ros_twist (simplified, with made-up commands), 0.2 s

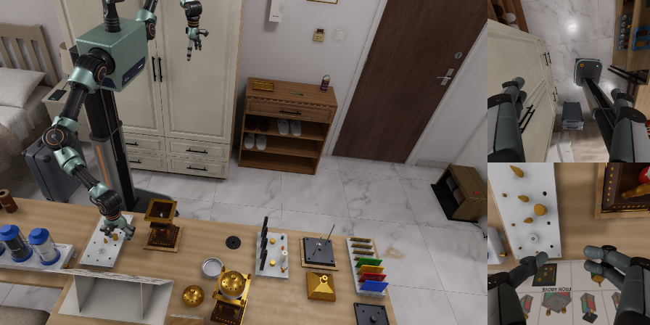R 325 -631 143, 1 0 -100, 98 18 1, 50, tips 0 -39 139, 12 28 131, -12 29 131. L 314 325 581, 0 0 -100, 0 -100 0, 126, tips 0 75 145, 12 -74 147, -12 -74 147. Base. Camera 938 -1327 1377, -12 73 -67, 97 24 9

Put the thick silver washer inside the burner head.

right_twist: {linear: {x: -0.160, y: -0.036, z: -0.165}, angular: {x: 0.00, y: 0.00, z: 0.00}}
right_gripper: {position: 0.038}
right_thumb: {thumb_x: 0.000, thumb_y: 0.044, thumb_z: -0.024}
right_index: {index_x: 0.000, index_y: -0.011, index_z: 0.003}
right_middle: {middle_x: 0.000, middle_y: -0.022, middle_z: 0.001}
left_twist: {linear: {x: 0.000, y: 0.000, z: 0.000}, angular: {x: 0.00, y: 0.00, z: 0.00}}
left_gripper: {position: 0.126}
left_thumb: {thumb_x: 0.000, thumb_y: 0.000, thumb_z: 0.000}
left_index: {index_x: 0.000, index_y: 0.000, index_z: 0.000}
left_middle: {middle_x: 0.000, middle_y: 0.000, middle_z: 0.000}
cmd_vel: {linear: {x: 0.000, y: 0.000}, angular: {z: 0.00}}
